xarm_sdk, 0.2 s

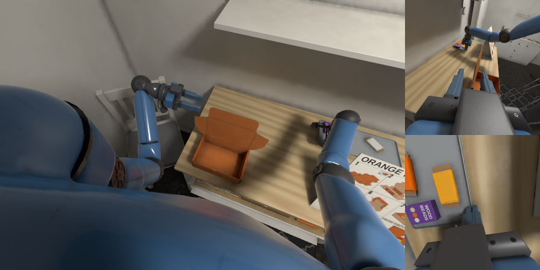R 662 -426 20, 5 -24 -97, -100 -1 -5, 3. L 475 196 274, 19 -95 -24, -98 -20 2, 40. Base. Camera 92 25 767, 45 18 -87, 37 -93 0
right.set_servo_cartesian([662.3, -425.9, 19.9, -177.1, -14.0, -89.9])
right.set_gripper_position(24)
left.set_servo_cartesian([474.7, 196.3, 274.1, 175.3, -75.9, -74.0])
left.set_gripper_position(366)
base.move(0.0, 0.0, 0.0)

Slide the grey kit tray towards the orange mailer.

right.set_servo_cartesian([660.6, -421.7, 19.8, -177.0, -14.0, -89.7])
right.set_gripper_position(3)
left.set_servo_cartesian([474.6, 196.3, 274.1, 175.4, -75.9, -74.1])
